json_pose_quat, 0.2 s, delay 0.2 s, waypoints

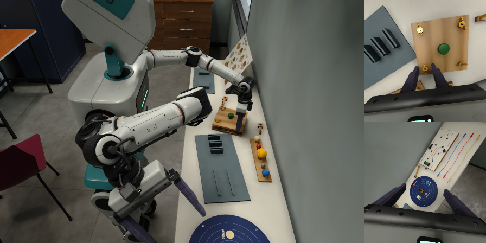R 312 -464 403, 55 -15 -82, -79 -42 -45, 128. L 568 284 57, 0 0 -100, 26 97 0, 43. Base. Camera 351 -745 986, -6 74 -67, 100 8 -1
{"right": {"position": [0.312, -0.464, 0.403], "rotation": [0.095, -0.793, 0.529, -0.285], "gripper": 0.128}, "left": {"position": [0.568, 0.284, 0.057], "rotation": [0.001, -0.130, -0.992, 0.000], "gripper": 0.043}, "base": [0.000, 0.000, 0.000]}

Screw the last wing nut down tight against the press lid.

{"right": {"position": [0.311, -0.465, 0.403], "rotation": [0.095, -0.797, 0.524, -0.285]}, "left": {"position": [0.568, 0.285, 0.058], "rotation": [0.001, -0.098, -0.995, 0.000]}}
